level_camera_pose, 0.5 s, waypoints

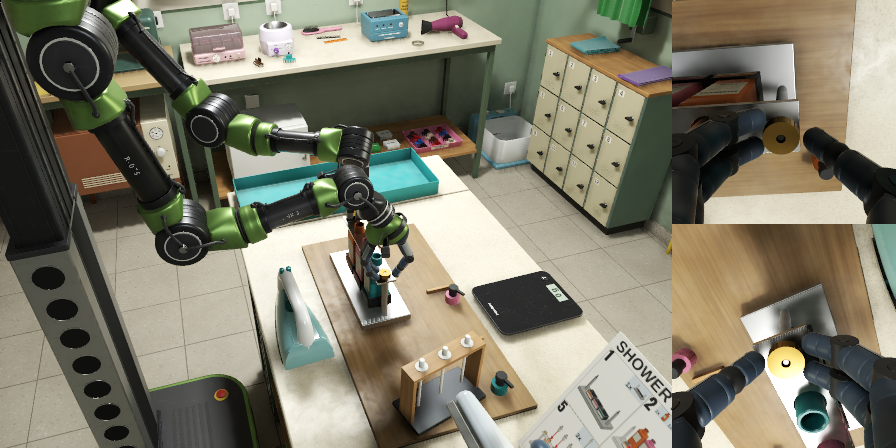R 84 838 957, 0 100 0, -100 0 2, 26, tips 0 -22 145, 12 21 146, -12 21 147. L 14 837 1189, 0 100 0, -12 0 99, 27, tips 0 23 145, 12 -21 147, -12 -21 147. Base. Camera 1006, -2 59 81, 100 3 0
R521710489500600500400500502026t500500500i500500500m500500500 L504709547500600500488500599027t500500500i500500500m500500500 B500500500

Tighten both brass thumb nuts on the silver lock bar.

R521710489500600500402500520019t500503500i500496500m500496499 L504710547499600500499500600004t500493499i500508499m500508499
